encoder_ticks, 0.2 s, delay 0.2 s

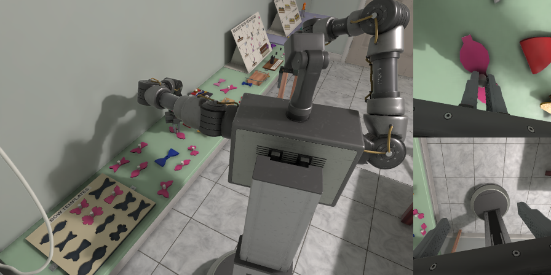R joints 149 -8 -132 98 -29 51 -157, 457 11 1310, 0 0 -100, 0 -100 0, 110. L joints 71 66 -94 75 -67 -2 -53, 458 581 927, 0 0 -100, 46 -89 0, 13. Torso joints 881. Base. Camera -660 65 1953, 72 22 -66, 29 -96 0
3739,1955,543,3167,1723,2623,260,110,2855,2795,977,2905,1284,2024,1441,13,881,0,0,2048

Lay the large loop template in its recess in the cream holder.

3740,1956,544,3169,1723,2622,261,110,2897,2824,997,2954,1222,2018,1482,0,882,0,0,2048
